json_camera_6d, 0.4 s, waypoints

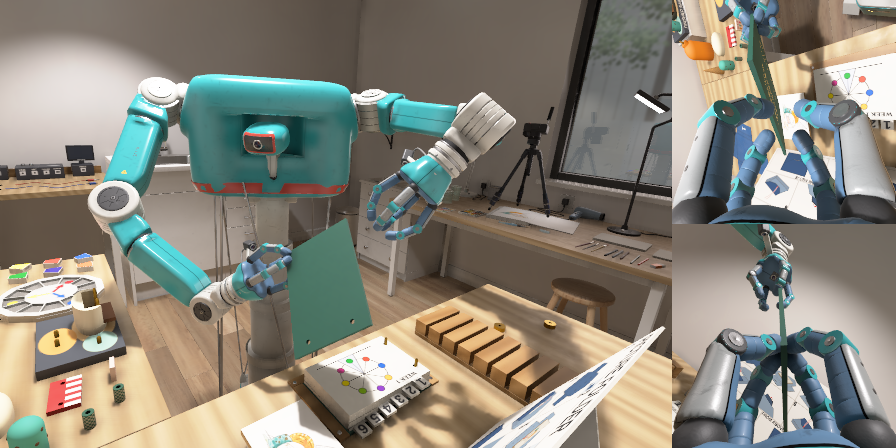R -83 62 666, 79 -47 -41, -33 24 -91, 5, tips 0 -9 120, 9 0 119, 0 9 119, -10 0 119. L 76 0 599, -68 71 20, 30 2 95, 27, tips 0 20 123, 20 0 123, 0 -20 124, -20 0 123. Base. Camera 477, 5 -96 -29
{"right": {"position": [-0.083, 0.062, 0.666], "rotation": [-0.525, -0.850, -0.038, -0.329, 0.244, -0.912], "gripper": 0.005, "thumb": [0.000, -0.009, 0.120], "index": [0.009, 0.000, 0.119], "middle": [0.000, 0.009, 0.119], "ring": [-0.010, 0.000, 0.119]}, "left": {"position": [0.076, 0.000, 0.599], "rotation": [-0.669, -0.707, 0.228, 0.304, 0.020, 0.952], "gripper": 0.027, "thumb": [0.000, 0.020, 0.123], "index": [0.020, 0.000, 0.123], "middle": [0.000, -0.020, 0.124], "ring": [-0.020, 0.000, 0.123]}, "base": [0.000, 0.000, 0.000]}

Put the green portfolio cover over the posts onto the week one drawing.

{"right": {"position": [-0.134, 0.047, 0.624], "rotation": [-0.563, -0.676, -0.476, -0.297, 0.703, -0.646], "gripper": 0.000, "thumb": [0.000, 0.005, 0.110], "index": [-0.014, 0.001, 0.101], "middle": [0.000, -0.014, 0.102], "ring": [0.014, 0.001, 0.101]}, "left": {"position": [0.075, 0.029, 0.609], "rotation": [-0.627, -0.593, 0.505, 0.602, 0.044, 0.798], "gripper": 0.026, "thumb": [0.000, 0.020, 0.123], "index": [0.020, 0.000, 0.123], "middle": [0.000, -0.020, 0.124], "ring": [-0.020, 0.000, 0.124]}, "base": [0.000, 0.000, 0.000]}
